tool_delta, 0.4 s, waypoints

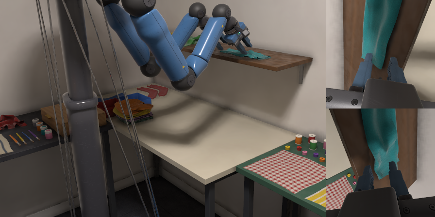R 349 336 1640, 54 74 40, 60 -67 43, 30. L 262 336 1759, 55 74 39, -60 67 -44, 30. Base. Camera 766, -2 34 94, 100 5 0

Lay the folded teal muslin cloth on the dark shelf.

R515572553519500500500 L487431558482500500500 B500500500
